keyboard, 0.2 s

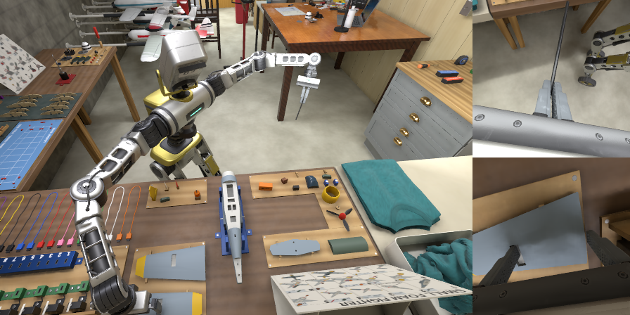R -295 823 139, 1 100 0, -99 1 -10, 110. L 356 675 1057, -21 84 -50, -92 0 38, 5. Base. Camera 851, 0 72 69, 100 0 0

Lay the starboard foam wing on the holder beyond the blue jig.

R> x14 L> x5
